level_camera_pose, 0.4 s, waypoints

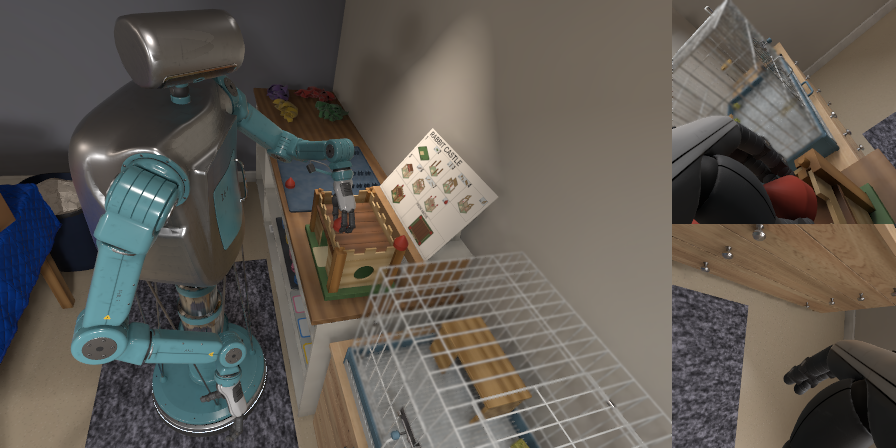R -158 1042 375, -53 83 -17, 73 35 -58, 96, tips 15 -12 123, 21 106 124, 4 106 125. L 119 709 824, 0 100 0, -42 0 91, 35, tips 16 -23 124, 21 -73 125, 4 -75 125. Base. Camera 1774, 10 65 75, 99 -15 0
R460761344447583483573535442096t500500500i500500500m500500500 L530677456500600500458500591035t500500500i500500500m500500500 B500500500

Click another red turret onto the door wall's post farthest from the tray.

L532680441500600500474501597021t502480494i499514496m500506499
